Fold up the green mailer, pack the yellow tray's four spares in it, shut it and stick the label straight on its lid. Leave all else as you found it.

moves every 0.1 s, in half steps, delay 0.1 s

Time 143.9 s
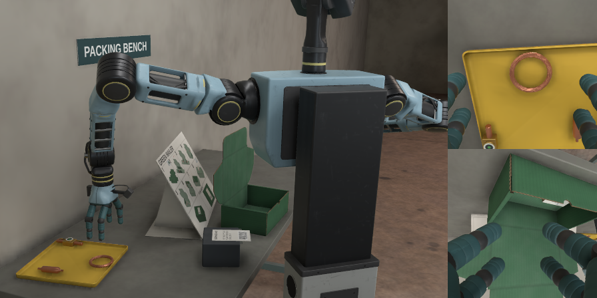C515 R579632688426567495505498400035t519474631i519526631m481525631r481475631e669576635 L415653584501600501477501403100t519558631i519442631m481442631r481558631e439539541

L492518493
hold
hold
hold
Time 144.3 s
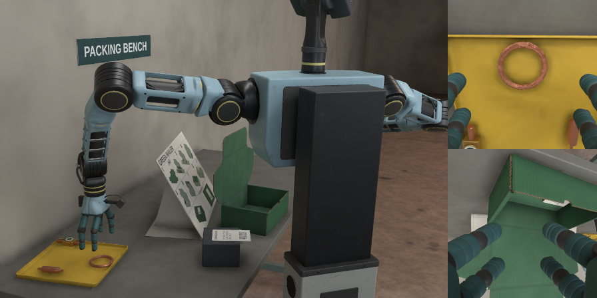C515 R579632688426567495505498400035t519474631i519526631m481525631r481475631e669576635 L411659582501600501481501402100t519558631i519442631m481442631r481558631e437544542

hold
hold
L504500500
hold
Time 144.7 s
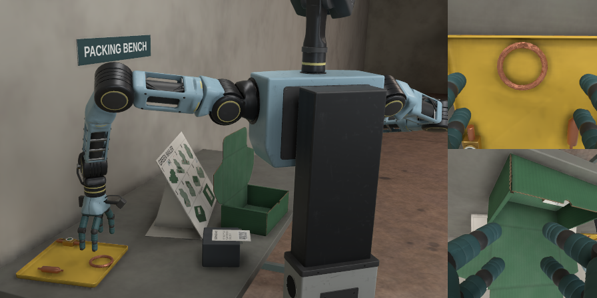C515 R579632688426567495505498400035t519474631i519526631m481525631r481475631e669576635 L411659582500600500481501402100t519558631i519442631m481442631r481558631e437544542

L504498500
hold
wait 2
L504532500500498500500t500488500i500511500m500512500r500488500
L508564498498498501500
